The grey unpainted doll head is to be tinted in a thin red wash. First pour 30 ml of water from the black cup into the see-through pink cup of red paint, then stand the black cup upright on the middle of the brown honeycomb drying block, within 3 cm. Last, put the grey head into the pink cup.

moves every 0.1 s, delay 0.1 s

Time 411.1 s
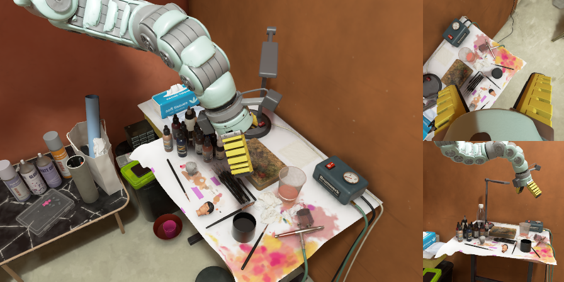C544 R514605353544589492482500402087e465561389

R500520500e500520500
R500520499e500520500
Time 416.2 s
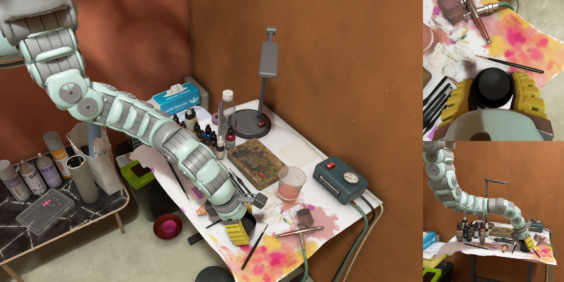C544 R517670352544589492482500402054e465618385

R501486500500499498500
R504476502499497497500
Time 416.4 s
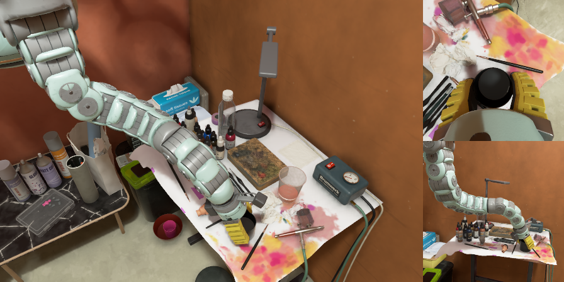C544 R517667352545589492482500402054e465617386

R508470505499496496500
R519468513499495493500
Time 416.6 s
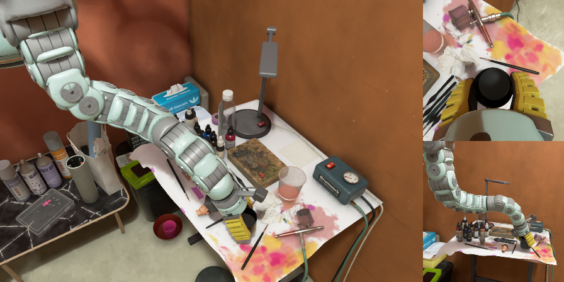C544 R517663353547588492485500401054e465616386

R529470521500493491500
R536471527500492489500e508493508
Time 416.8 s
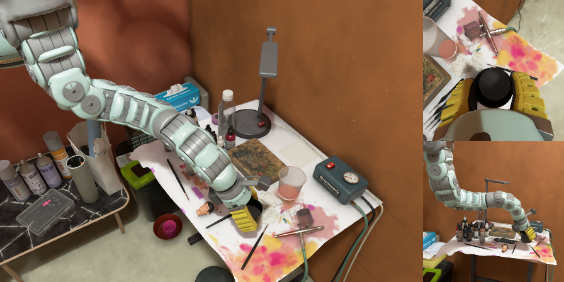C544 R524655357553584494489500401054e467611389

R537471528500492488500e507495507
R537473528499493487500
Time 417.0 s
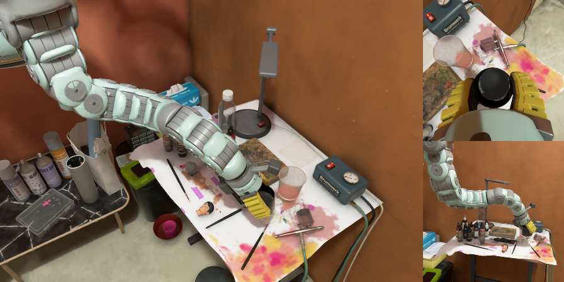C544 R529651361558581497494501400054e468611390

R538473527500493487500
R534480526500492486500e505501502
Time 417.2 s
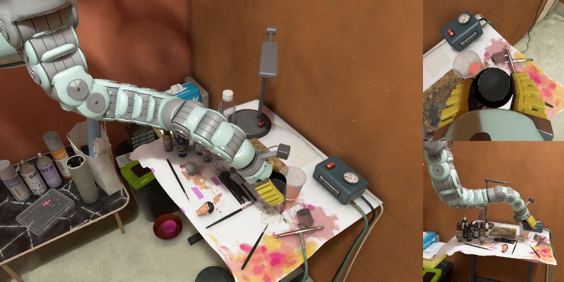C544 R539644368567574500500500400054e471609392

R528487523501492485500
R523495521501492484500
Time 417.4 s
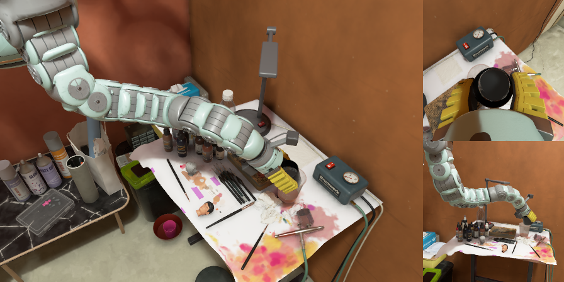C544 R545641373574567504506500400054e471610392

R520499520502492484500
R517501517502493484500
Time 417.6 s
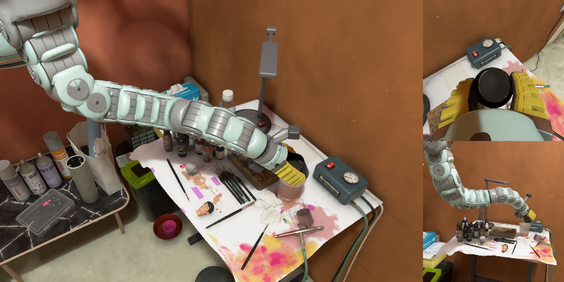C544 R548641376579561508510500401054e471611392

R514502514502494486500
R510502509501496489500
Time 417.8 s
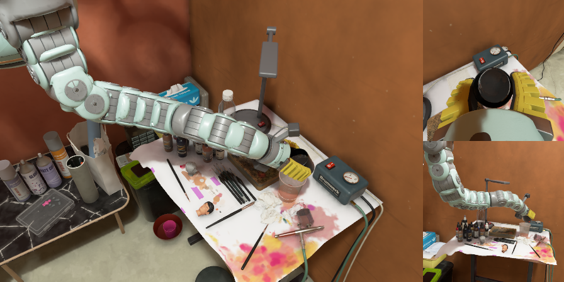C544 R553641381585550514516500401054e471614390

R507502507501497493500
hold
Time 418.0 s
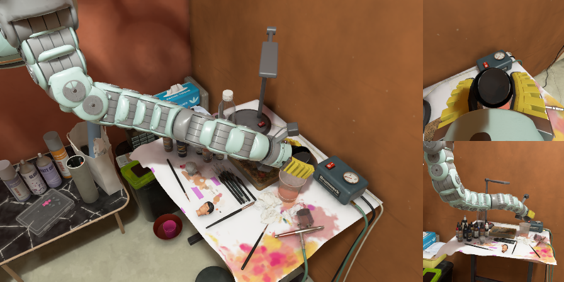C544 R554641382588546516518500402054e470615389

hold
R500500499500500499500
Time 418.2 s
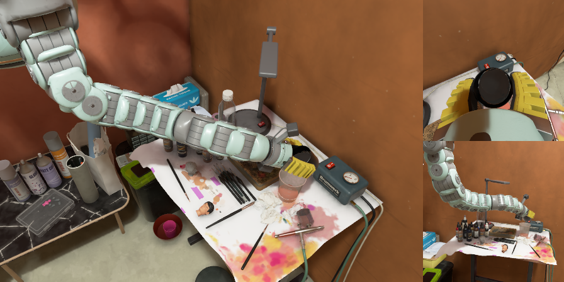C544 R554642382588545517519500402054e470615389

R500500500
hold
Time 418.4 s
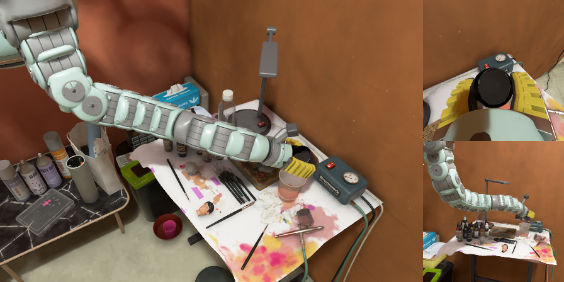C544 R554642382588544517519500402054e470615389

hold
hold
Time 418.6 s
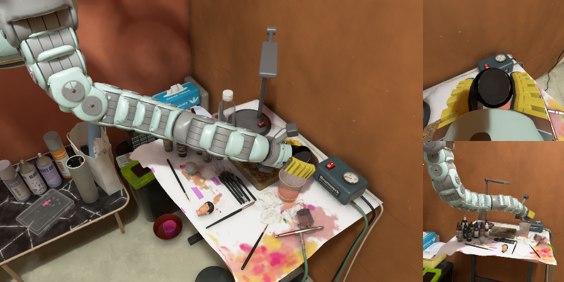C544 R554642382588544517519500402054e470615389

hold
hold
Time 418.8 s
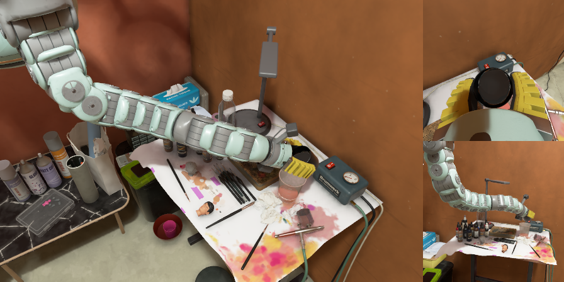C544 R554642382588544517519500402054e470615389

hold
hold
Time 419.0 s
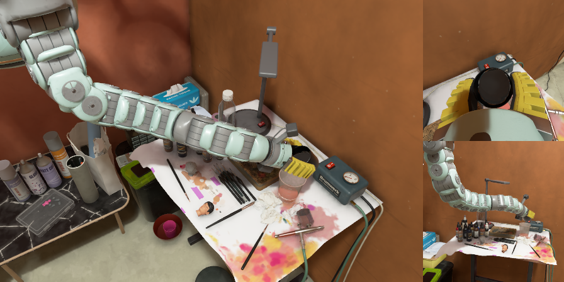C544 R554642382588544517519500402054e470615389

hold
hold
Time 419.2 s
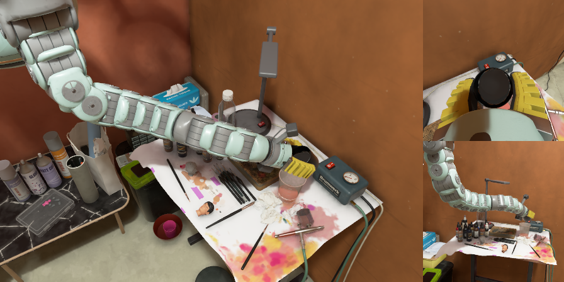C544 R554642382588544517519500402054e470615389

hold
R502502501501500496500
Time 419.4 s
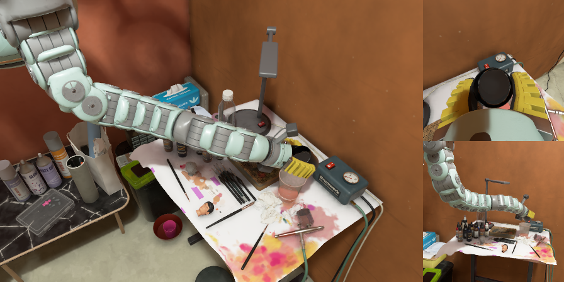C544 R554642382588544517519500402054e470615389

R503503501501500493500
R502504500502500491500
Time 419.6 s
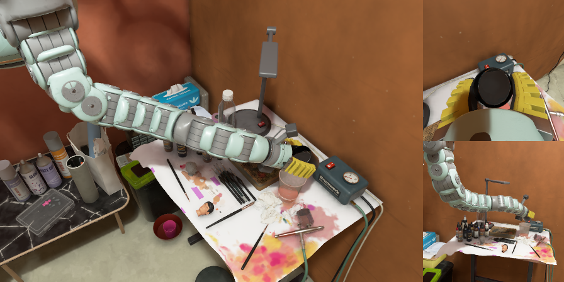C544 R555643383590540517519500402054e470617388

R501503500502500490500
R501502500502500490500
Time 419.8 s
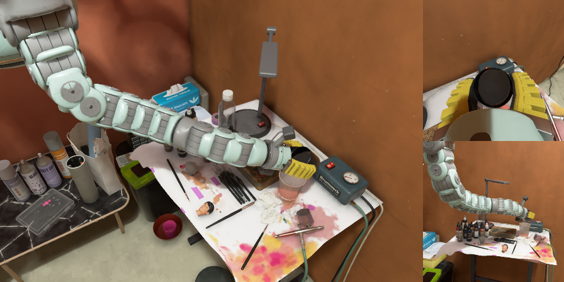C544 R555643383593534518519500402054e469619387

R500502500502500492500
R500500499501500493500
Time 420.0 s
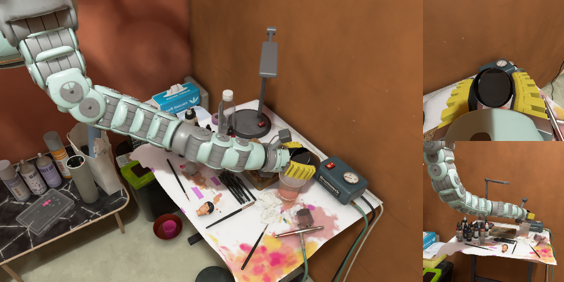C544 R555644383594528518519500402054e468621386

R500499499501500495500
R499500500501500496500
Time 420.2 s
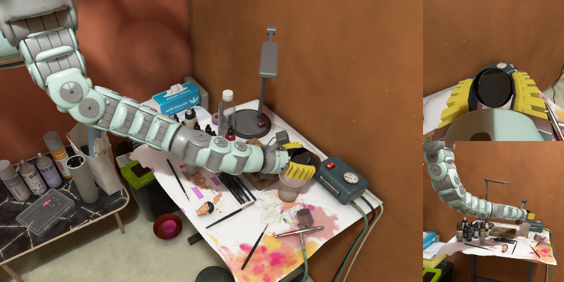C544 R555644382595524518519500402054e467622386

R499500500501500496500
R500500501501500496500
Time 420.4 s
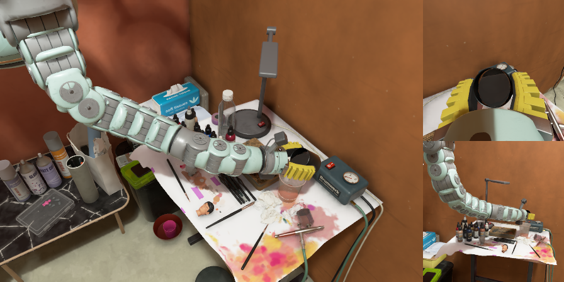C544 R555644382596522518519500402054e467623385

R500499500501500496500
R500499500501500496500
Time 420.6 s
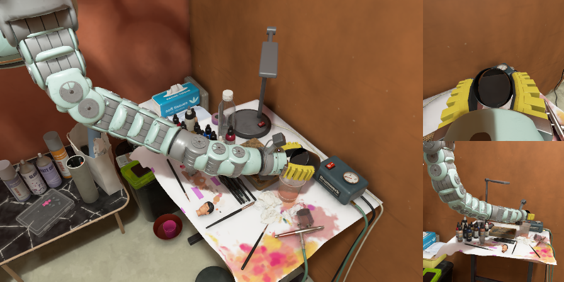C544 R555644383596519518519500402054e467623385

R500500499500500496500
R499500499500500496500
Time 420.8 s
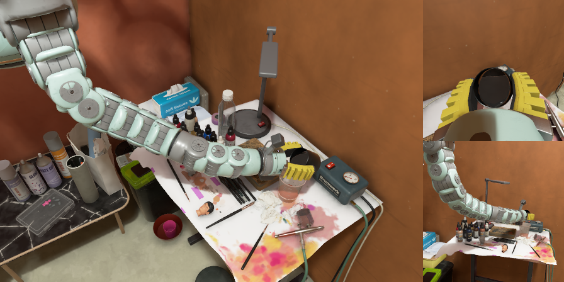C544 R555644383597516518519500402054e466624384

R499500499501500496500
R499500500501500496500
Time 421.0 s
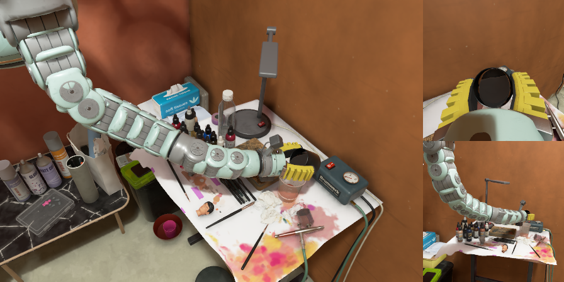C544 R555644382597513518519500402054e466625384

R499500500501500496500
R499500500501500496500
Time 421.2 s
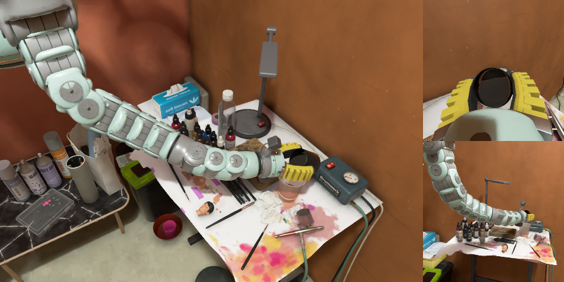C544 R555644382598511518518500402054e466625383

R499500500501500496500
R499500499500500496500
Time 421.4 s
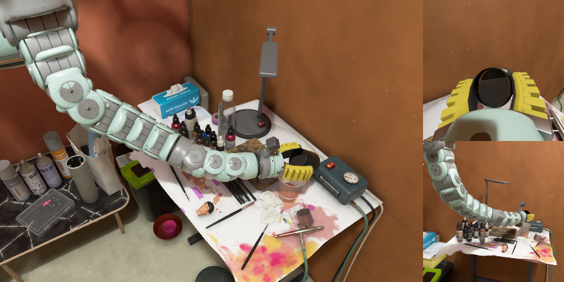C544 R554644383598508519519500402054e466626383

R498500499500500496500
R498500499501500496500
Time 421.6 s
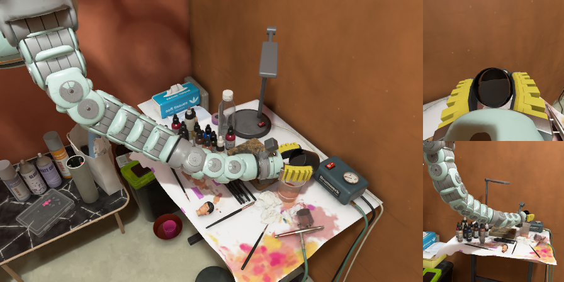C544 R554644382598505518518499402054e465627382

R498500500501500496500
R499500501501500496500
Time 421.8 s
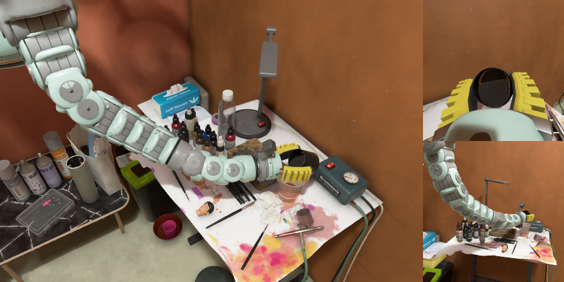C544 R554644382598503518518500402054e465627381

R499500501501500496500
R499501500501500496500
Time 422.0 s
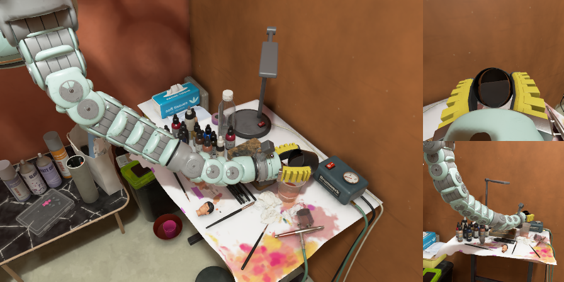C544 R553644382598499518518500402054e465628380

R498501499501500496500
R498501499501500496500
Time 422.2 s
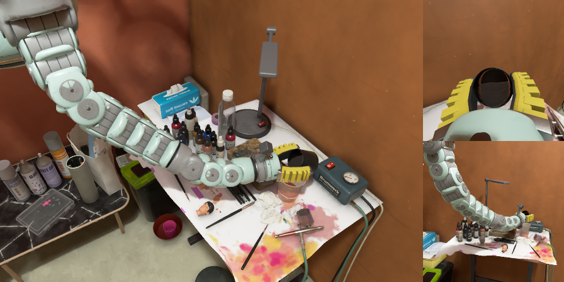C544 R553644382598497518518500402054e465628380

R499499499501500496500
R499499500500500496500
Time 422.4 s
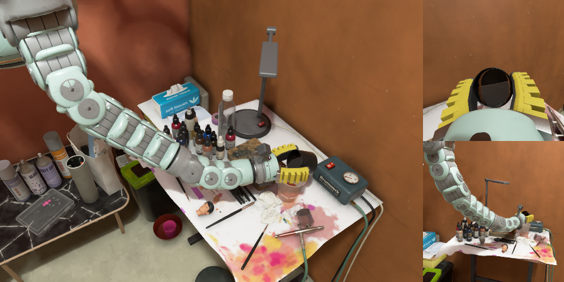C544 R553644382598494518518500402054e465628378

R499501500500500497500
R499502500501500498500
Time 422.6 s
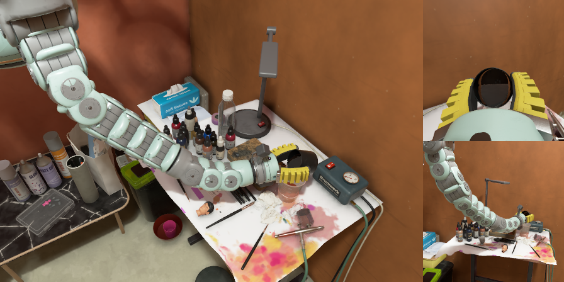C544 R552644382598491518518500402054e466629377

hold
hold
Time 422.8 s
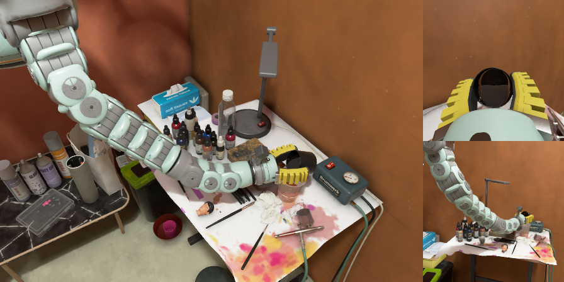C544 R552645382598490518518500402054e466629377

hold
hold
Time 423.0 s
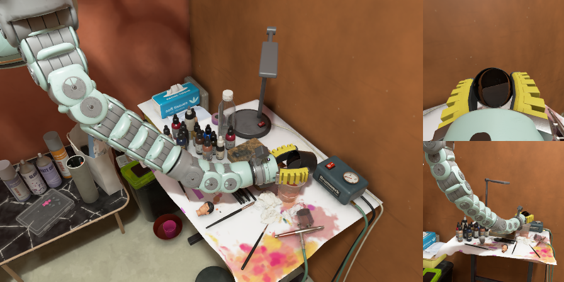C544 R552645382598490518518500402054e466629377

hold
hold
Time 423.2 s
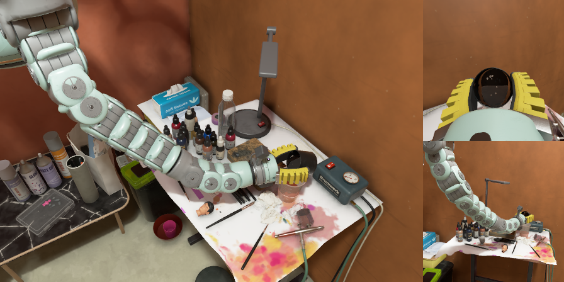C544 R552644382598490518518500402054e466629377

hold
R500499502499499502500
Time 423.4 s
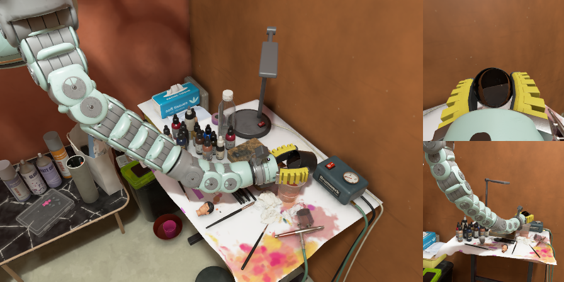C544 R552644382598490518518500402054e466629377

R501499502499499505500
R503498501498500509500
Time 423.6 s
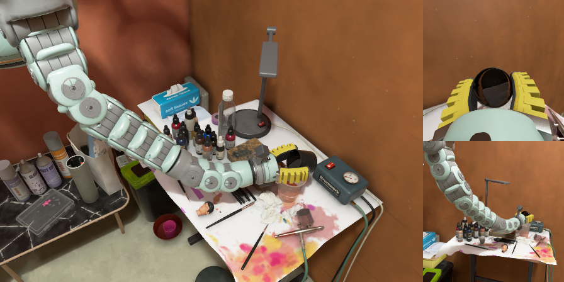C544 R552644382598492519519500402054e466628377

R503500501498500513500
R504498500497500514500e499495519
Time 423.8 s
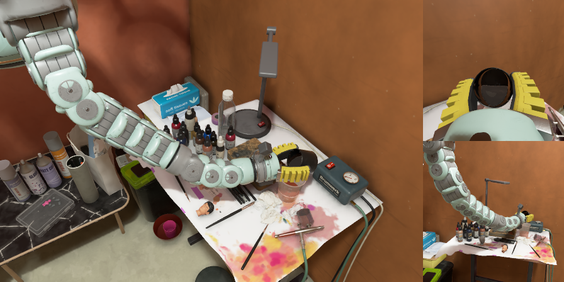C544 R553643383598501519519500402054e465627381

R503499500497500515500e500496516
R502496502497500514500
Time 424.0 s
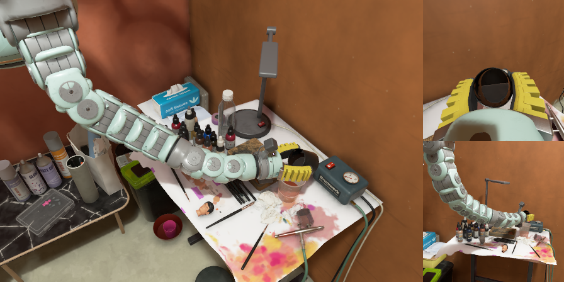C544 R554643382597512519520500402054e465626384

R500497500497501515500
R499499500497501515500
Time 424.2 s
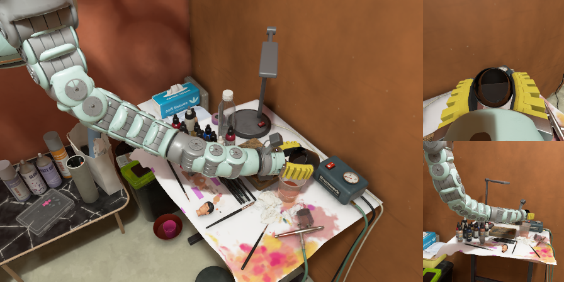C544 R554642382596521518519500402054e466624386

R499499501497500515500
R499498500497500515500
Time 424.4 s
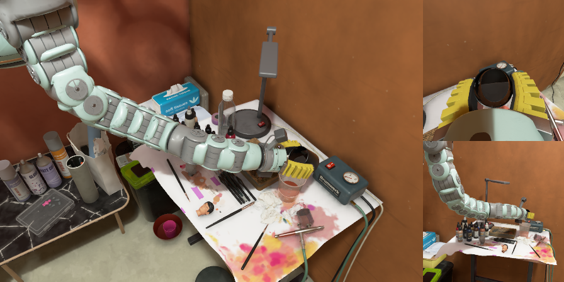C544 R554642383593531518519500402054e467621388

R498498499497500516500
R497498500497500516500
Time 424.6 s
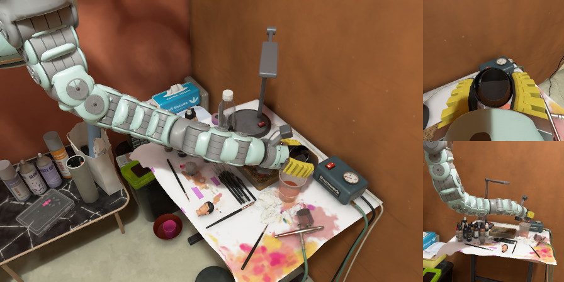C544 R553641382589541517519500402054e469618389

R496499503497500515500
R492500508496499515500
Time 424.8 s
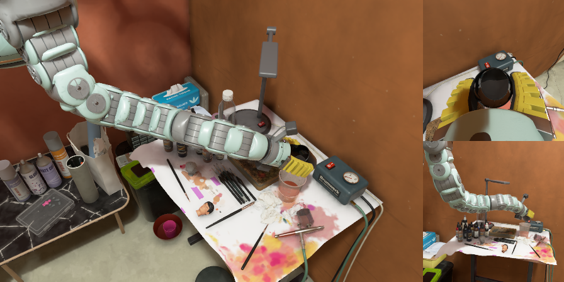C544 R553641383585551516519500402054e470615390

R486502513496498516500
R479503520496498517500
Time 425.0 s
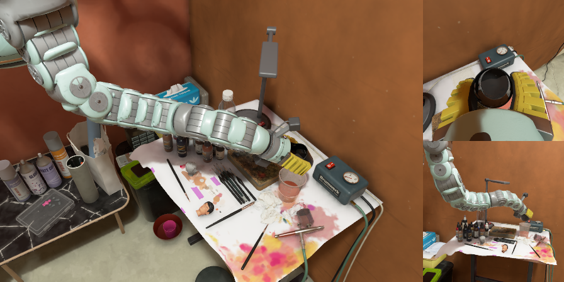C544 R550641385578560516520499402054e471613393

R474505528496497517500
R470506532496496517500
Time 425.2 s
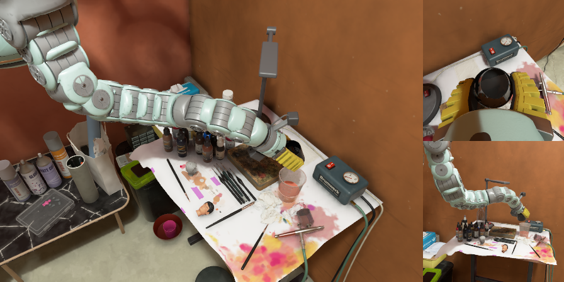C544 R546641389573567515521499402054e471612395

R469508533496496518500
R470511533496496518500
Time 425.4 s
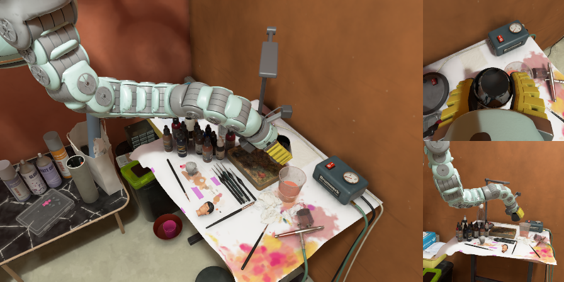C544 R540643395564575515524500403054e470610401

R474515533496496517500
R484523528496497512500
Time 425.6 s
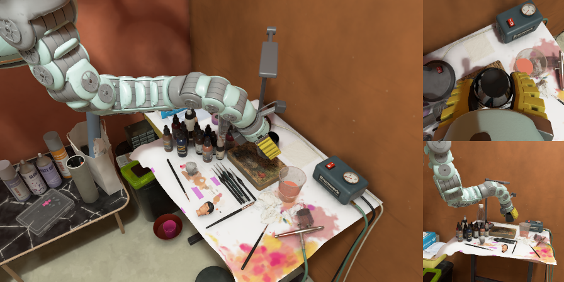C544 R533646403551585514527500404054e468608408

R493530521497498508500
R498532513499499505500
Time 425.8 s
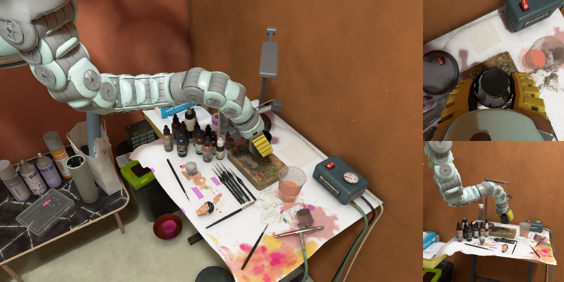C544 R531652408546588513528499404054e468609410

R500527508
R500521504500500501500
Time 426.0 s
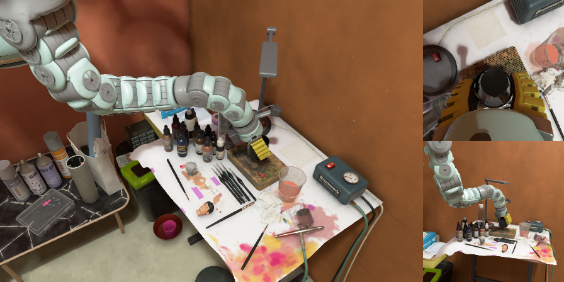C544 R531658410544589513528500404054e468611409

R500515501
R500511500
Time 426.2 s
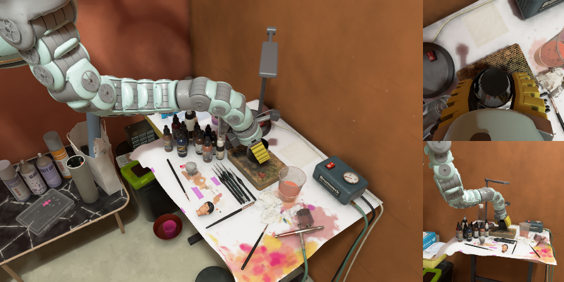C544 R531661410543589512528500404054e468613408

R501509499
R500506500
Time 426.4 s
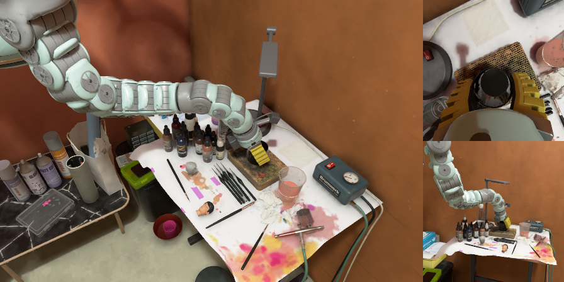C544 R531662410543589512528500404054e468613408

hold
hold
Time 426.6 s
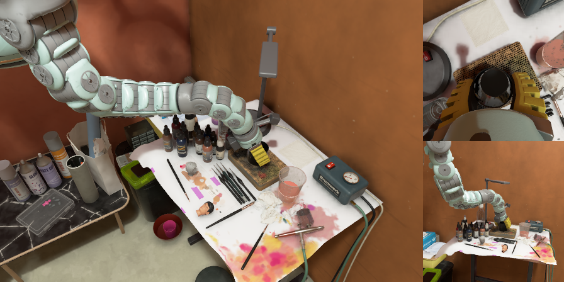C544 R532663410544589512528500404054e468614408

hold
hold
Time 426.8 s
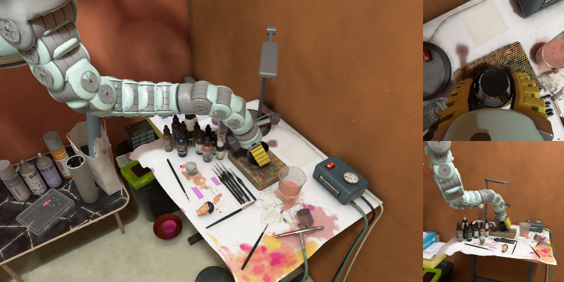C544 R532663410544589512528500404054e468614408

hold
R499500500500500500500
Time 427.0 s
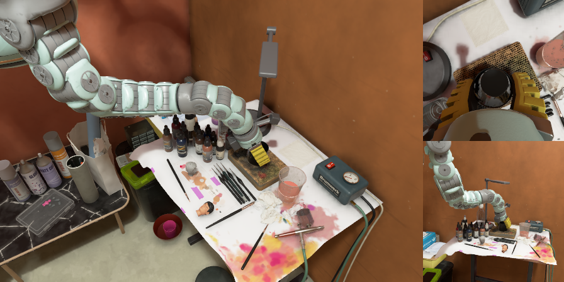C544 R532663410544589512528500404054e468614408

hold
hold
